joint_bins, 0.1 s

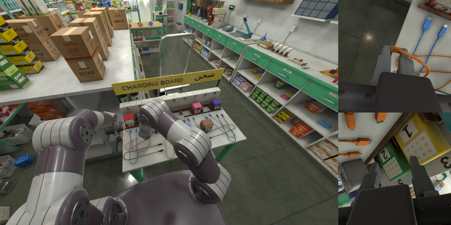R joints -32 40 26 97 -105 47 4, 532 -81 93, 70 -40 -59, 67 67 33, 50. L joints -4 3 58 79 -22 26 31, 493 192 135, 30 14 -94, 15 -98 -10, 16. Torso joints 698. Base. Camera 18 -21 772, 64 -19 -74, -29 -96 0

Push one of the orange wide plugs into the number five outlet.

125 135 132 124 105 133 119 134 129 128 127 130 134 126 126 0 128 128 128 128
